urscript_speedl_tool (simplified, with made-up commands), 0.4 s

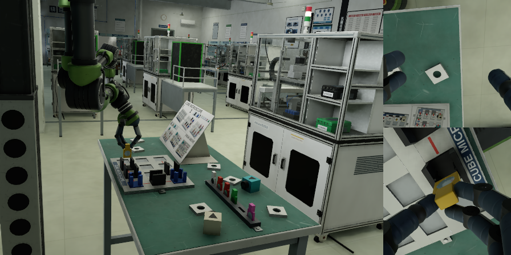R -243 420 1308, 0 100 -1, -100 0 3, 8, tips 0 -16 145, 12 15 146, -12 4 145. L -425 272 1730, 0 100 0, -21 0 98, 84, tips 0 52 146, 12 -50 147, -12 -50 147. Base. Camera 530, 2 24 97, 100 -7 0

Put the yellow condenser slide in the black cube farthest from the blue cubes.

right: speedl(in_tool([0.000, 0.000, 0.021, 0.01, 0.00, 0.00]), a=5)
right: rq_move(255)
right: set_thumb([0.000, 0.000, 0.000])
right: set_index([0.000, 0.000, 0.000])
right: set_middle([0.000, 0.000, 0.000])
left: speedl(in_tool([0.000, 0.000, 0.000, 0.00, 0.00, 0.00]), a=5)
left: rq_move(84)
left: set_thumb([0.000, 0.000, 0.000])
left: set_index([0.000, 0.000, 0.000])
left: set_middle([0.000, 0.000, 0.000])
set_base([0.000, 0.000, 0.000])
